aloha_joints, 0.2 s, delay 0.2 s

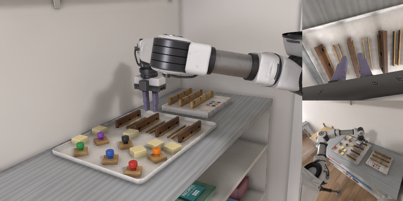R joints -42 103 94 98 77 85 40, 757 -64 66, 0 0 -100, -100 9 0, 27. Torso joints 607. Base. Camera 168 886 435, 50 -81 -29, -86 -51 -6
[-0.739, 1.801, 1.636, 1.716, 1.349, 1.475, 0.701, 0.25, 0.607, 0.000, 0.000, 0.000]

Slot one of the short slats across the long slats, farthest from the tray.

[-0.740, 1.793, 1.647, 1.716, 1.362, 1.467, 0.702, 0.25, 0.606, 0.000, 0.000, 0.000]
